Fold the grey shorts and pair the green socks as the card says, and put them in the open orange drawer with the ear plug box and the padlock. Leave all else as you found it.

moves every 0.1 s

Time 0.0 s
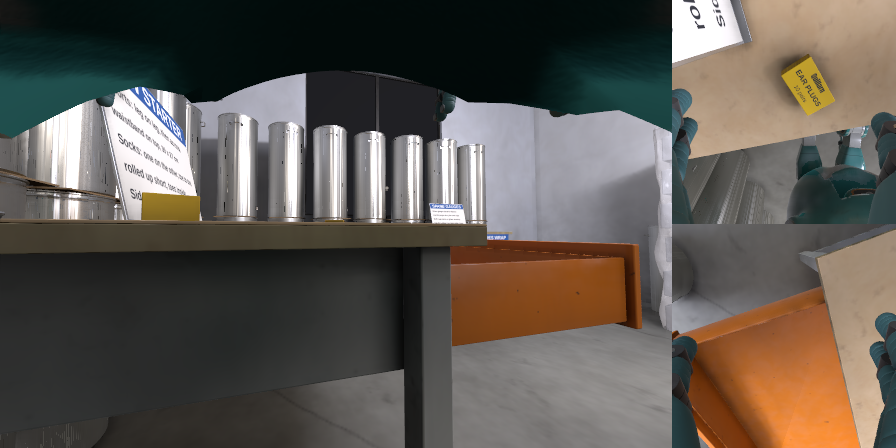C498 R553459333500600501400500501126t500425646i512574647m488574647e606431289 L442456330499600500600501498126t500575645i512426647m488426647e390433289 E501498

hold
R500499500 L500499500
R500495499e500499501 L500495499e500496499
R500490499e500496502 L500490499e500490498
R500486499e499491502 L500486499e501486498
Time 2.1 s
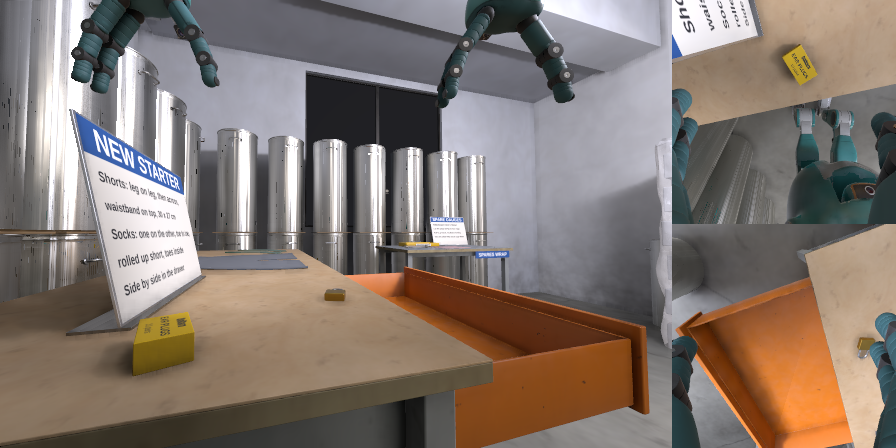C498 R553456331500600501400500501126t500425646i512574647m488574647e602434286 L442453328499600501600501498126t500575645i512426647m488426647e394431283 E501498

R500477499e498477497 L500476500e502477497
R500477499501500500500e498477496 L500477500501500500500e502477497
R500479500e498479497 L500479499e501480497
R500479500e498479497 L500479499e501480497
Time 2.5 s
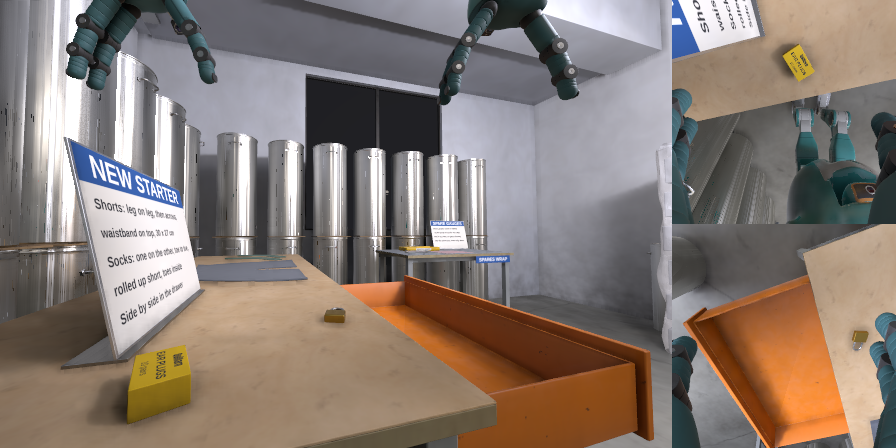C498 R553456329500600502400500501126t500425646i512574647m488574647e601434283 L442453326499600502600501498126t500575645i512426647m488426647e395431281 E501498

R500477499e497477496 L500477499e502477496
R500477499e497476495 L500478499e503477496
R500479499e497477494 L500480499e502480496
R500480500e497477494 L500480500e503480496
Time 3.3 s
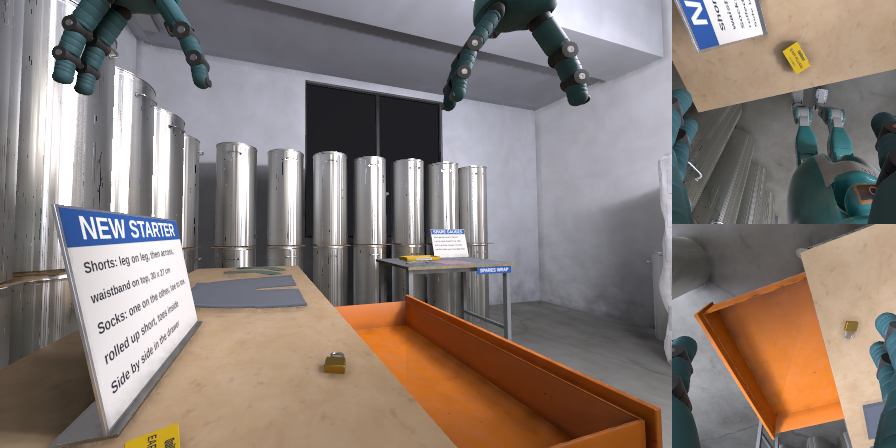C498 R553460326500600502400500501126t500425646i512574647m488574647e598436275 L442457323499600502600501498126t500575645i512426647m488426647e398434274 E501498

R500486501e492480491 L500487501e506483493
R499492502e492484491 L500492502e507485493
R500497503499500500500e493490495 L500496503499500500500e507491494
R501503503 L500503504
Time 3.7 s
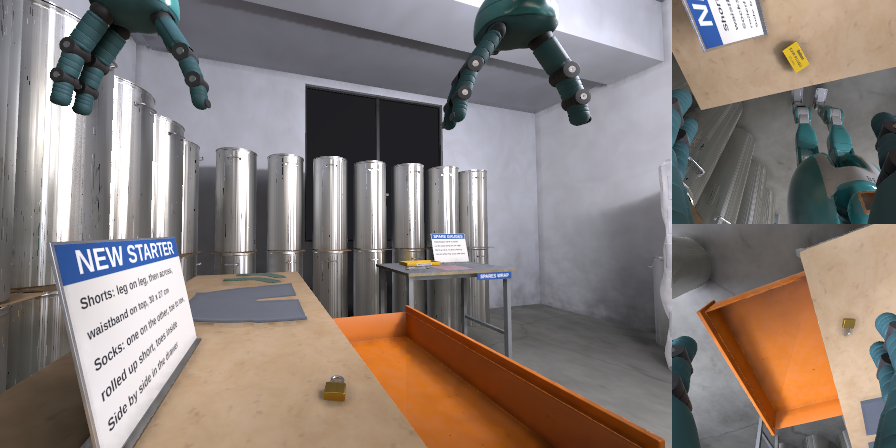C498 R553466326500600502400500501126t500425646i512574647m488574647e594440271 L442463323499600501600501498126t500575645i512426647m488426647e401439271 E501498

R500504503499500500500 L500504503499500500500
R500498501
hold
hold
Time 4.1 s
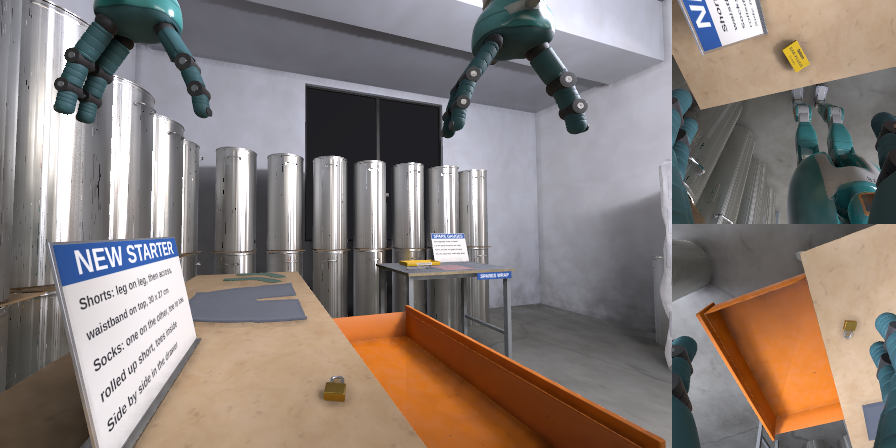C499 R553467327500600500400500501126t500425646i512574647m488574647e594440272 L442464324499600500600501498126t500575645i512426647m488426647e402439271 E501498

L500498499 E500510
hold
hold
hold
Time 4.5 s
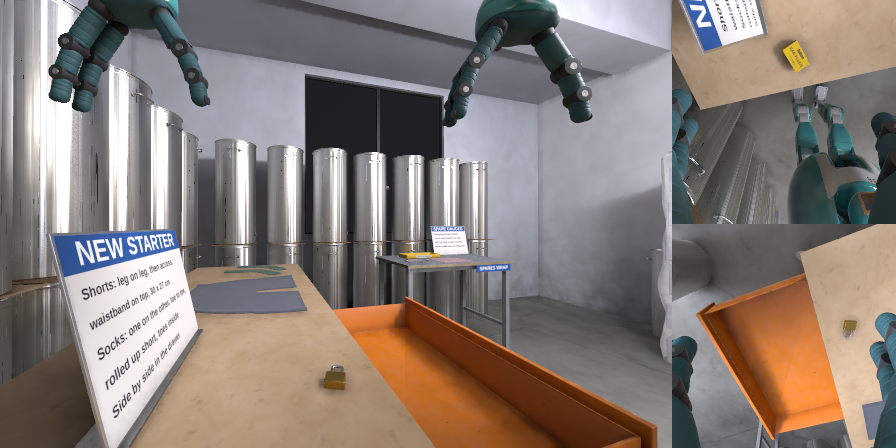C500 R553467327500600500400500501126t500425646i512574647m488574647e594440271 L442464324499600500600501498126t500575645i512426647m488426647e402439271 E501500

hold
hold
hold
E505512
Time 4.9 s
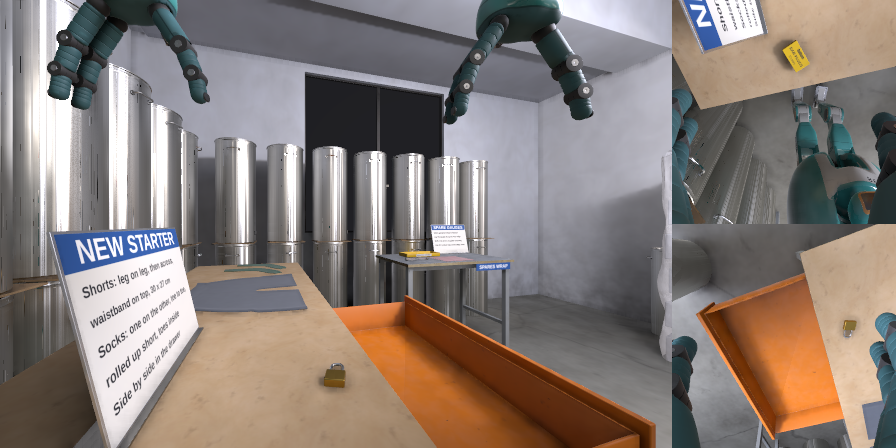C501 R553467327500600501400500501126t500425646i512574647m488574647e594439271 L442463324499600500600501498126t500575645i512426647m488426647e402439271 E501500

E514538
E525568
E531586
E530583
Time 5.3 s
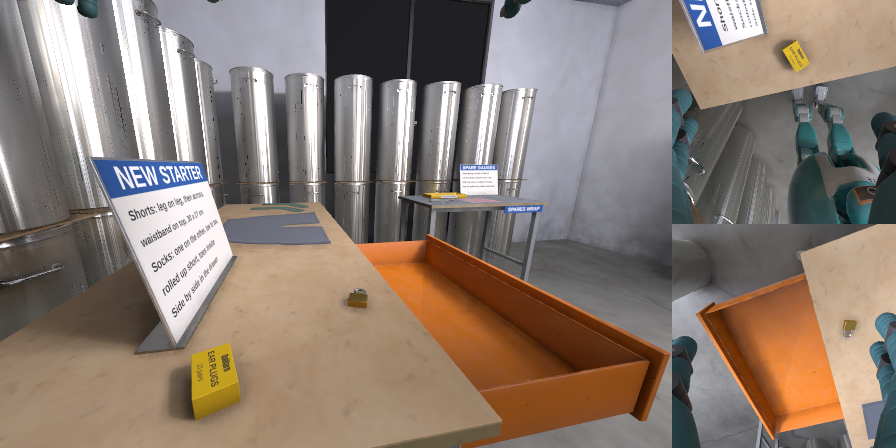C517 R563461320500600501401500511126t500425646i512574647m488574647e597434260 L452458328499600500599501488126t500575645i512426647m488426647e406433279 E507516

E522559
hold
hold
hold
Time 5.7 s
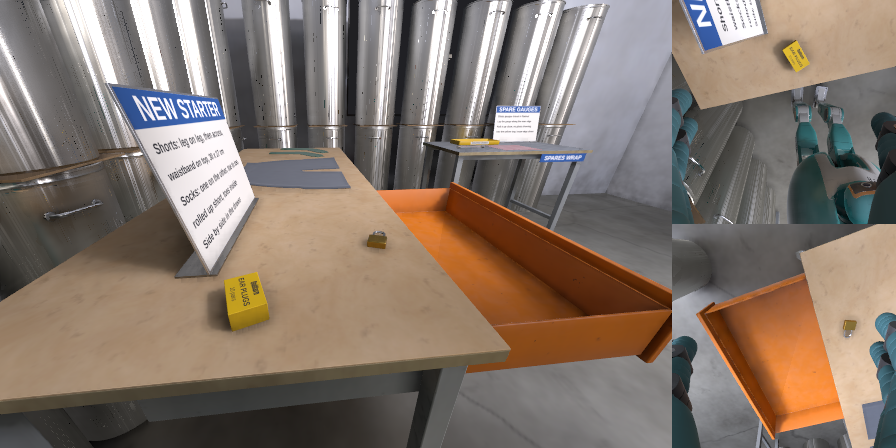C525 R568458316500600501401500517126t500425646i512574647m488574647e599431255 L458454330499600500598501482126t500575645i512426647m488426647e409430285 E510525

hold
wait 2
E499500
E487502
E461507
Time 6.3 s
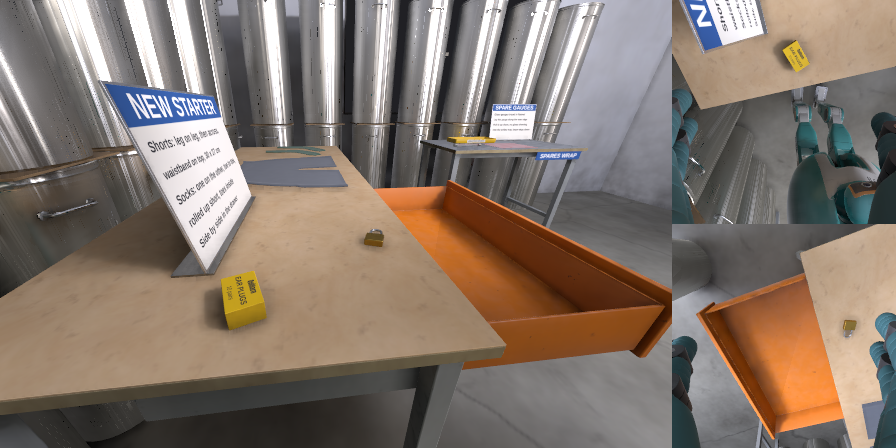C526 R565457318500600501401500514126t500425646i512574647m488574647e598430258 L455454329499600500599501485126t500575645i512426647m488426647e408430282 E508525

E428513
E396519
E374523
E365525
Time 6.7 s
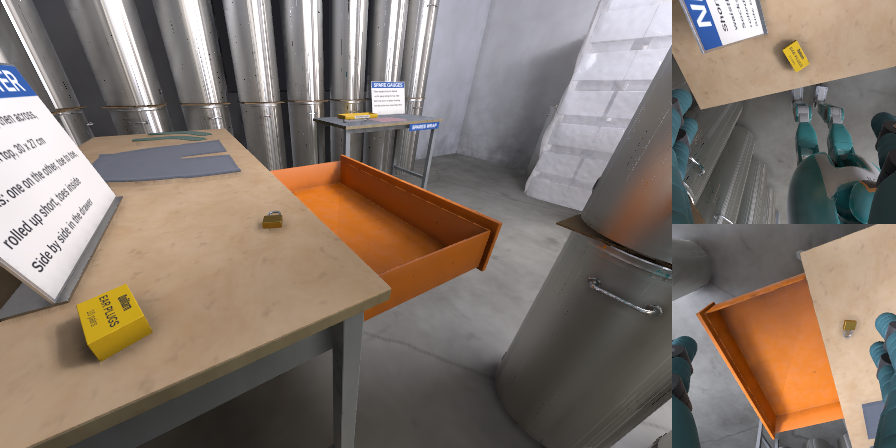C530 R521456337499600501405500470126t500425646i512574647m488574647e577429297 L416453300499600500596501529126t500575645i512426647m488426647e394428238 E483530

E371524
E391520
E423514
hold
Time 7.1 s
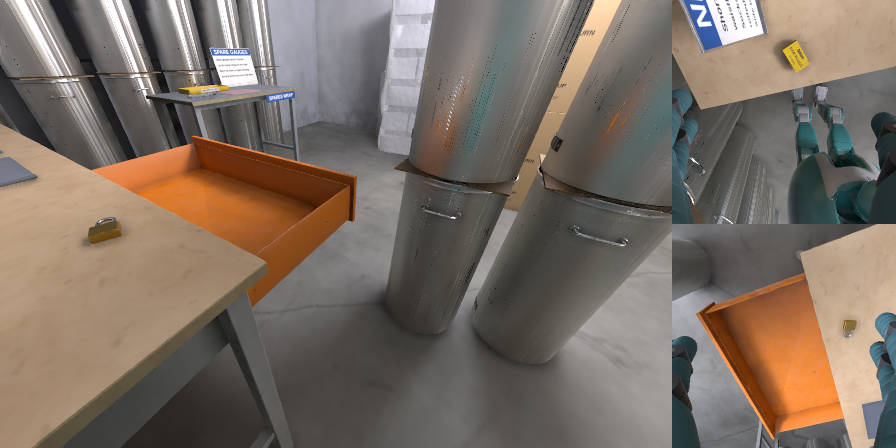C535 R472454336499600500427500432126t500425646i512574647m488574647e539427324 L394451257499600499574501568126t500575645i512426647m488426647e401426191 E457535

hold
hold
hold
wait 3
E507498
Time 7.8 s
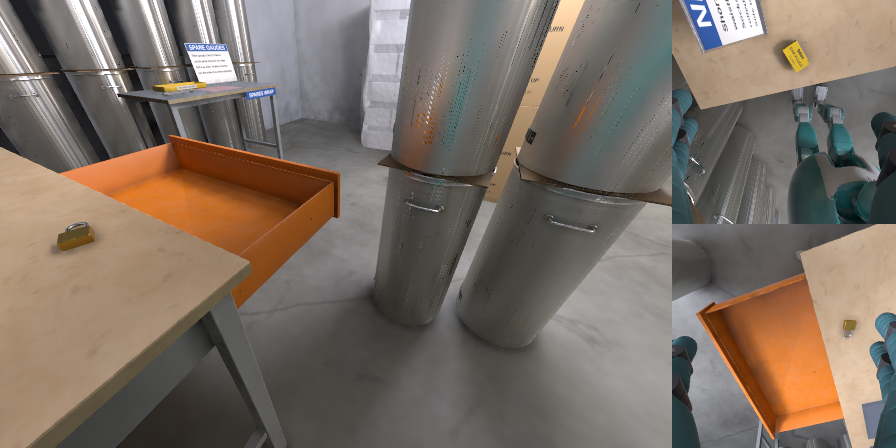C536 R468454335499600500430500429126t500425646i512574647m488574647e536427326 L393451253499600499571501570126t500575645i512426647m488426647e402426187 E455535

E528490
E561479
E594468
E617461
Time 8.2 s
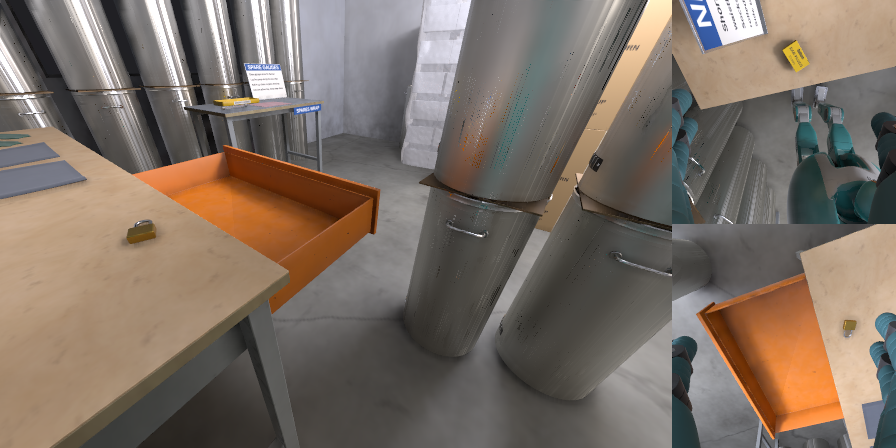C531 R490455339499600500416500445126t500425646i512574647m488574647e555428316 L400452275499600500584501554126t500575645i512426647m488426647e396428209 E467531

E623459
E612463
E585472
E551483
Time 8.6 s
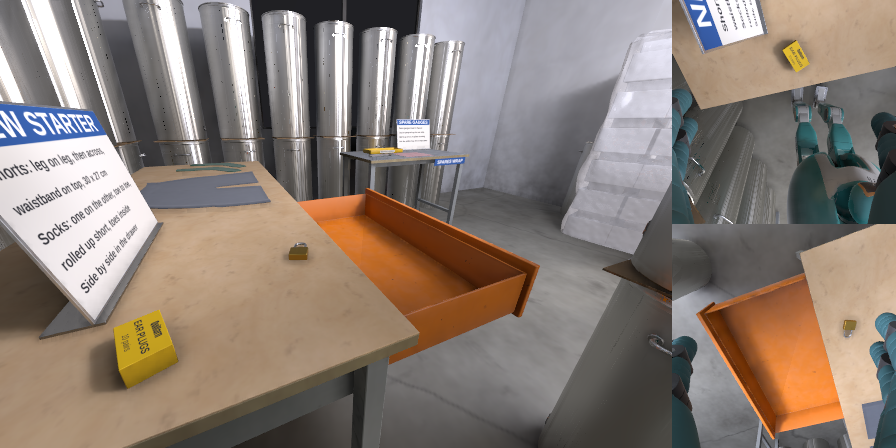C522 R543459330500600501400500491126t500425646i512574647m488574647e589432279 L433456316499600500600501508126t500575645i512426647m488426647e398431260 E495522

hold
hold
hold
hold
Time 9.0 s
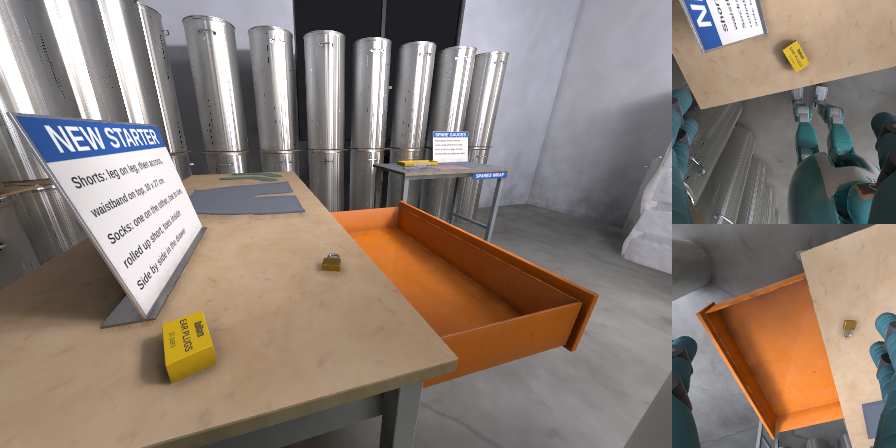C520 R552459326500600501400500500126t500425646i512574647m488574647e593432271 L441456321499600500600501499126t500575645i512426647m488426647e401432268 E500520

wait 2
R500502501 L500502501
R500510503499500500500e501510507 L500510503499500500500e499508505
R500520504498500500500e505521513 L500519504498500500500e495516510
R500527505498500500500e509528516 L500526505498500500500e492521512
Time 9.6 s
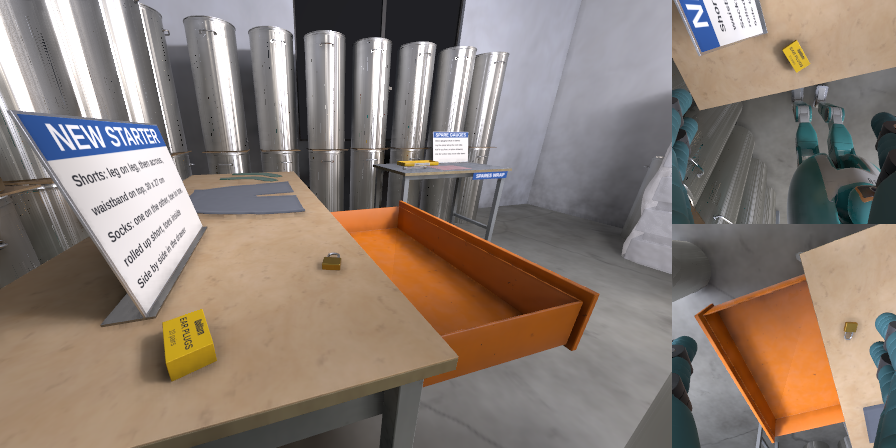C520 R552462327500600499400500500126t500425646i512574647m488574647e594435274 L441459322499600498600501499126t500575645i512426647m488426647e400433270 E500520

R500526502499500500500e511528514 L500526503e490521510
R500519499e509523509 L500520499500500500500e492520506
R500517497e508521507 L500518497e493521506
R500517498e506519505 L500517497e494519504
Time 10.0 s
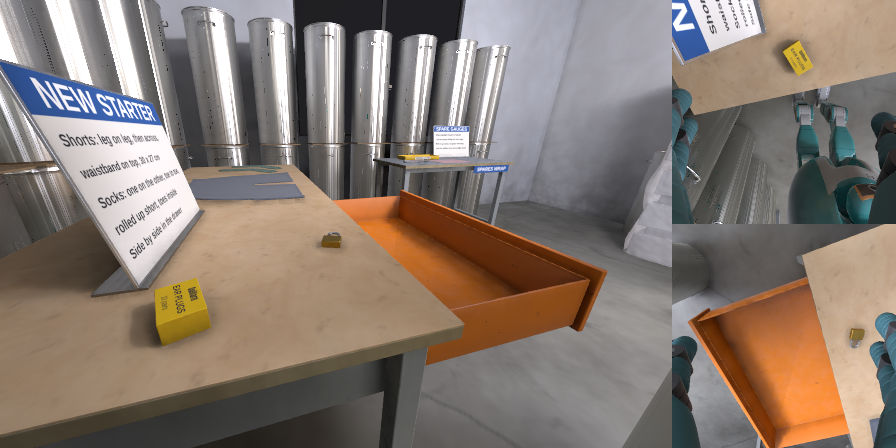C520 R552461329500600498400500500126t500425646i512574647m488574647e598434280 L441458324499600497600501499126t500575645i512426647m488426647e396430275 E500520

R500515499e504517504 L500514499501500500500e496517502
R500517499e504520504 L500517499e496519503
R500516498e503519503 L500516498e497519502
R500516498501500500500e503518502 L500516498e497518501
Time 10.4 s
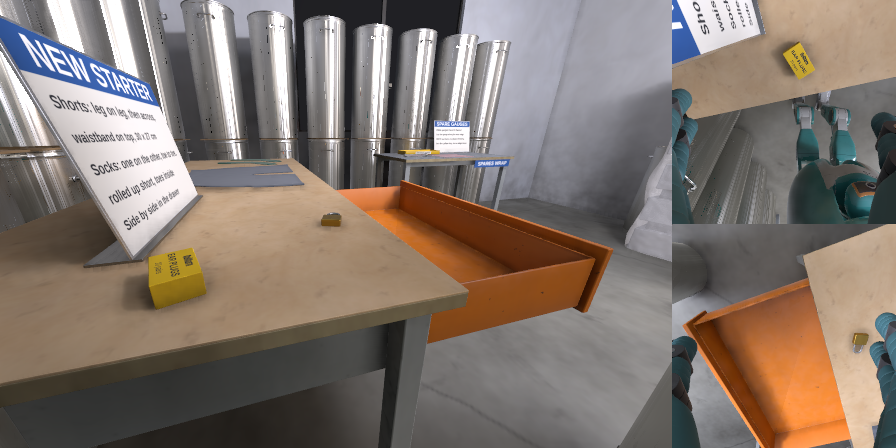C520 R552457330499600498400499500126t500425646i512574647m488574647e600431283 L441454325499600498600501500126t500575645i512426647m488426647e394427277 E500520

R500518498e503519502 L500517498501500500500e497519501
R500516499501500500500e502518501 L500516499e497519501
R500515499e502518502 L500516499e498519501
R500513498e501517502 L500513498500500500500e499517501
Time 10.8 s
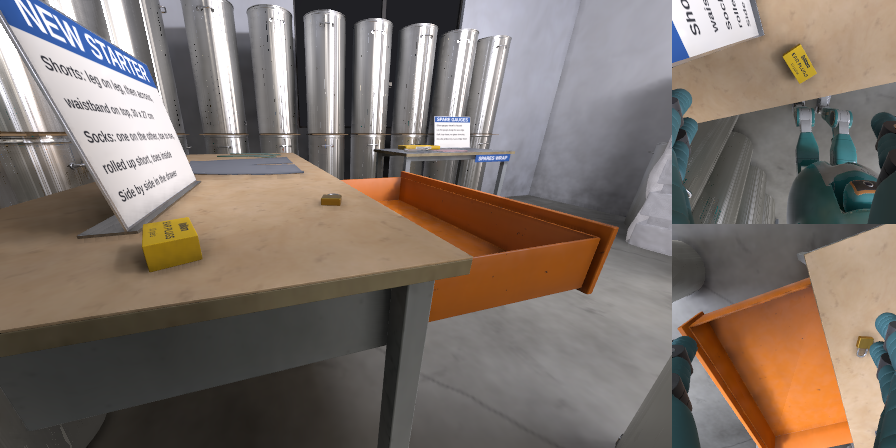C520 R552454330500600500400500500126t500425646i512574647m488574647e602429285 L441451326499600499600501500126t500575645i512426647m488426647e393425279 E500520

R500507498501500500500e499512501 L500507498501500500500e501513500
R500501499 L500501499
hold
hold
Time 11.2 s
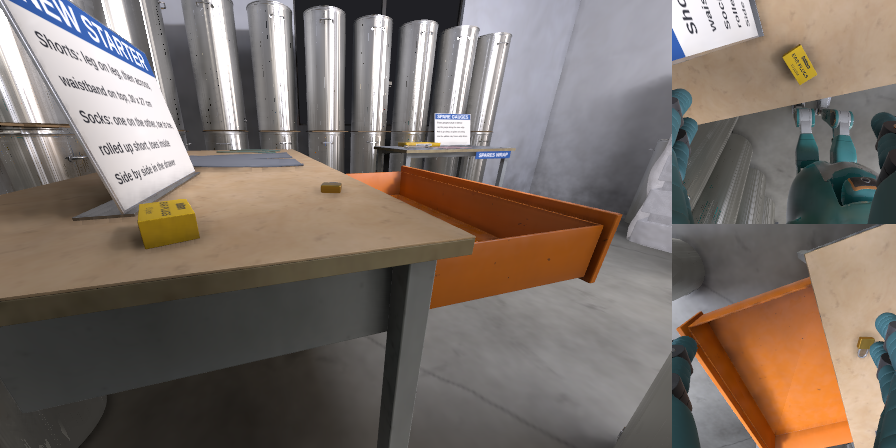C520 R552450330500600501400500500126t500425646i512574647m488574647e601427286 L441447326499600500600501500126t500575645i512426647m488426647e394423280 E500520

hold
hold
L502510499500497500500t500493500i500507500m500507500
L503520498500494500500t500488500i500512500m500512500
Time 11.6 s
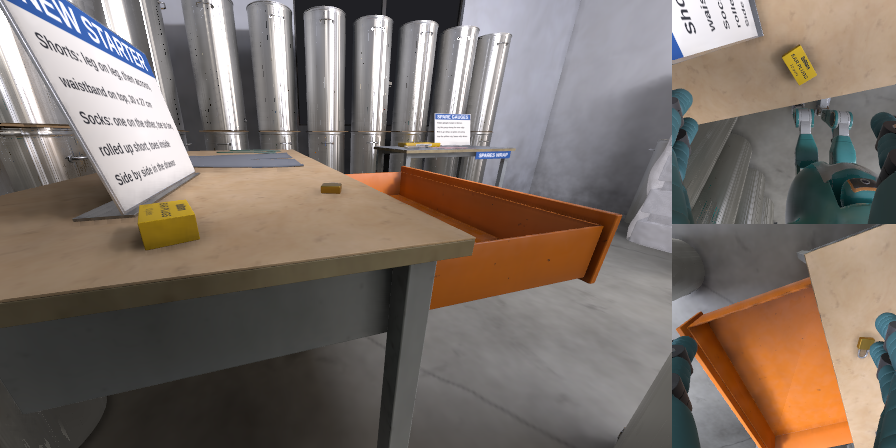C520 R552450330500600501400500500126t500425646i512574647m488574647e601427286 L441449325499600500600501501126t500573646i512428647m488428647e393424280 E500520

L504530498500491500500t500489500i500511500m500511500
L506537497500489500500t500491500i500511500m500511500
L507540497500489500500t500493500i500510500m500510500
L507540497500489499500t500494500i500504500m500504500e491509498
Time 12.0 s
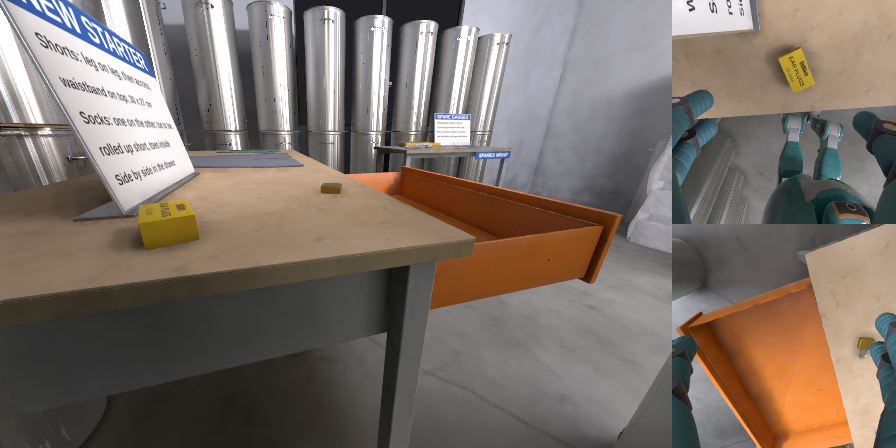C520 R552450330500600501400500500126t500425646i512574647m488574647e601427286 L444464324499600500599501516099t500560646i512443647m488443647e389429280 E500520

L507540497500488499500t500494500i500504500m500504500
L506540497500488500500t500498501i500505500m500505500
L506540497500488500500t500502500i500502500m500502500
L507539497500488499500t500499500
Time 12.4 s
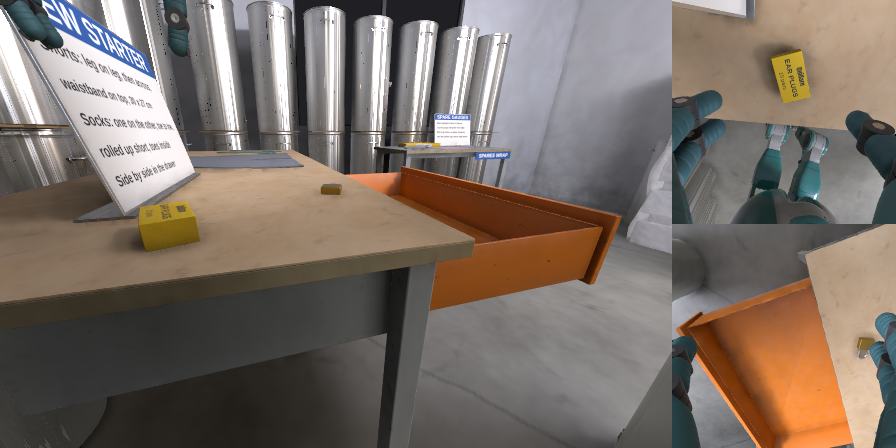C520 R552451330500600501400500500126t500425646i512574647m488574647e602427286 L447482323499600500594501534091t500556647i512448647m488448647e387434280 E500520

L507539496500488499500t500488500i500509500m500509500
L506539497500489500500t500498499i500499500m500499500e499509504
L506539497500489500500t500501499i500498500m500498500e501508505
L507538497500489500500e501509506
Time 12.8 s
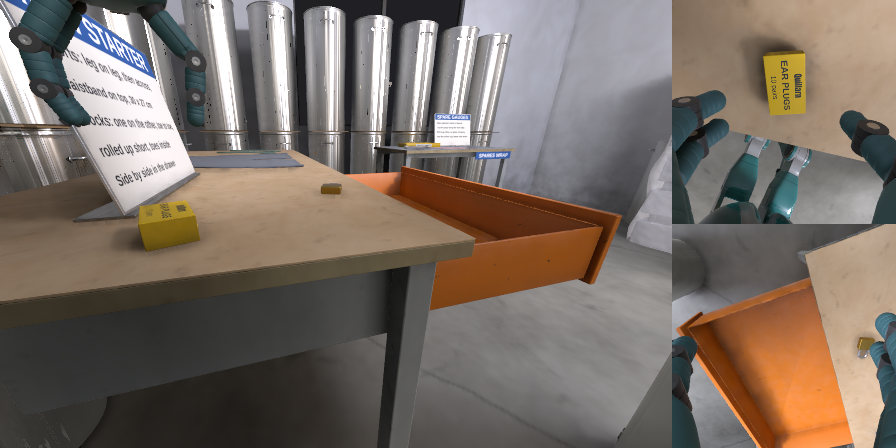C520 R552451330500600501400500500126t500425646i512574647m488574647e601427286 L449499321500600500587501550086t500552646i512449647m488449647e386438282 E500520

L505530497500491499500
L503521498500494499500
L501511499500497500500
hold
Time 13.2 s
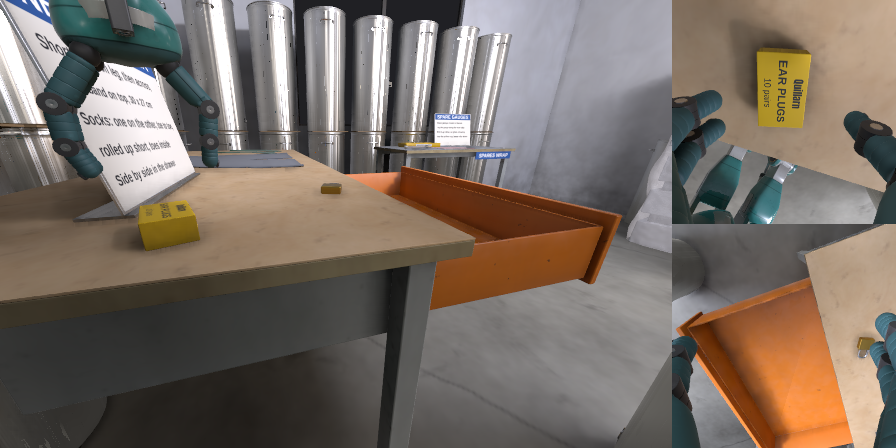C520 R552451330500600501400500500126t500425646i512574647m488574647e601427286 L451509320500600500581500558089t500554645i512447647m488447647e386441284 E500520

hold
hold
L500505500t500494500i500504500m500504500
L500510500
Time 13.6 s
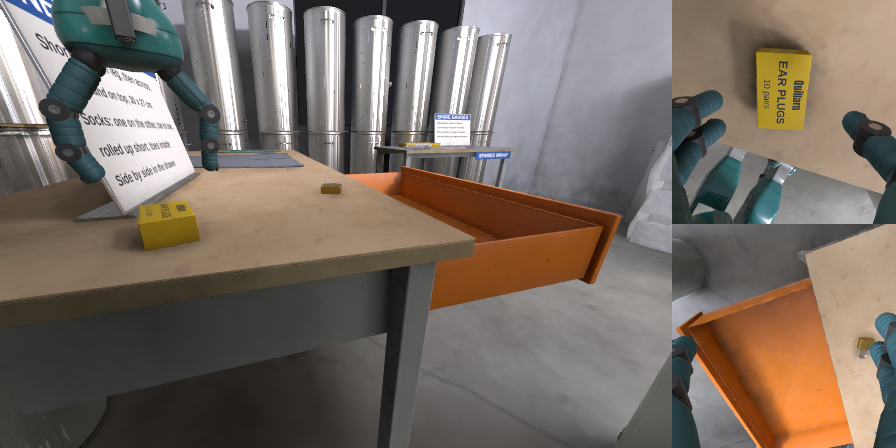C520 R552451330500600501400500500126t500425646i512574647m488574647e601427286 L451510320500600500581500558085t500551645i512449647m488449647e386441284 E500520

L500516500500499500500i500504500m500504500
L500519501i500504500m500504500
L500521500i500504500m500504500
L500520500t500499500
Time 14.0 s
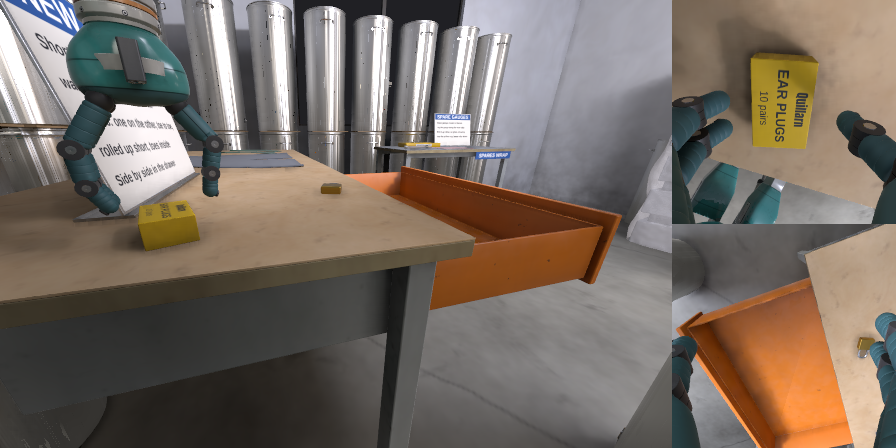C520 R552451330500600501400500500126t500425646i512574647m488574647e601427286 L451518320500600500581500559077t500548645i512454647m488454647e386444285 E500520

L500516500
L500511500t500490500i500508500m500508500
L500506500t500498500i500502500m500502500
Lt500492499i500507499m500507499
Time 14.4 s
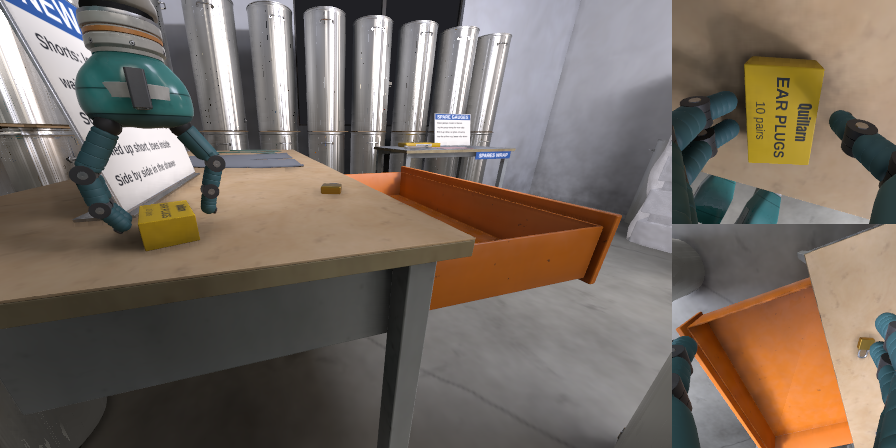C520 R552451330500600501400500500126t500425646i512574647m488574647e601427286 L451523320500600500581500559067t500543645i512459647m488459647e387447286 E500520

Lt500504500i500496500m500496500
Li500496500m500496500
hold
Lt500495500i500505500m500505500
Lt500495500i500505500m500505500
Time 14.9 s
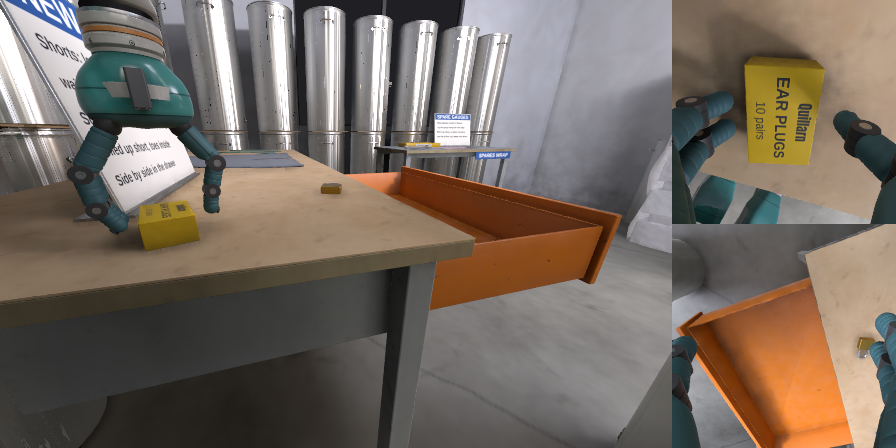C520 R552451330500600501400500500126t500425646i512574647m488574647e601427286 L451523320500600500581500559072t500545646i512456647m488456647e387447286 E500520

Lt500495500
Lt500495500i500505500m500505500
Lt500495500i500505500m500505500
Lt500495500i500505500m500505500
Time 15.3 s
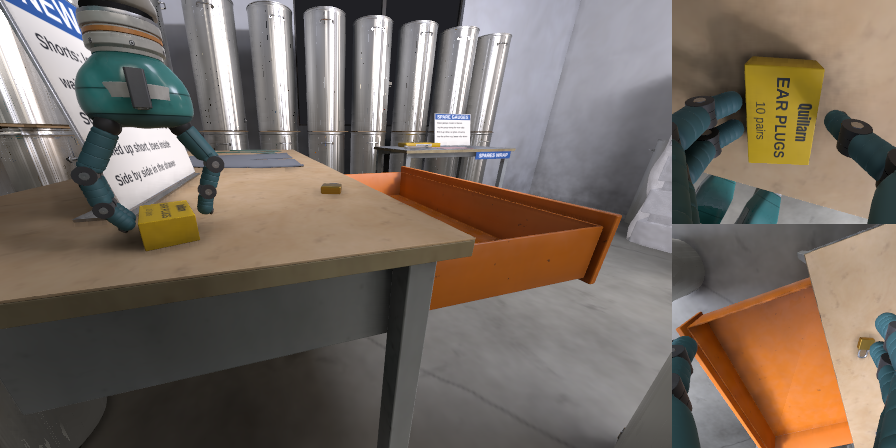C520 R552451330500600501400500500126t500425646i512574647m488574647e601427286 L451522320500600500581500559058t500538646i512463647m488463647e387447286 E500520

Lt500495500i500505500m500505500
Lt500495500i500505500m500505500
Lt500495500i500505500m500505500
Lt500495500i500505500m500506500
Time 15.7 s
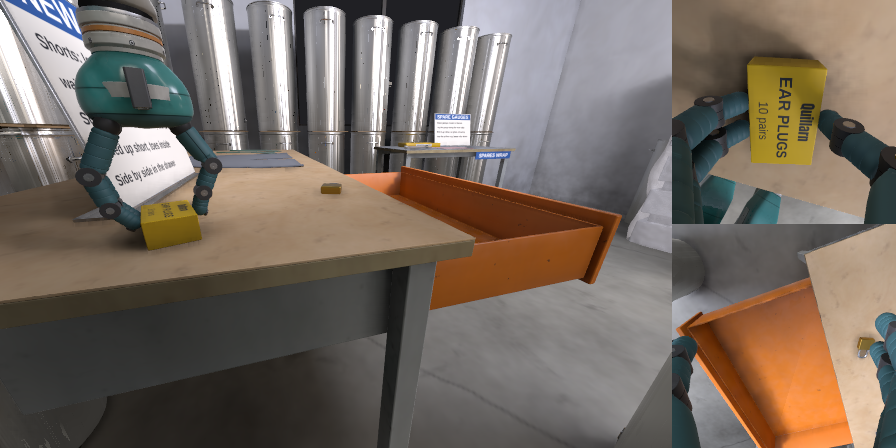C520 R552451330500600501400500500126t500425646i512574647m488574647e601427286 L451522320500600500581500559047t500533646i512468647m488468647e387447286 E500520

Lt500499500i500501500m500501500
Lt500496499i500503499m500503499
Lt500492498i500506498m500505498
Lt500491498m500506499
Li500506499m500507499
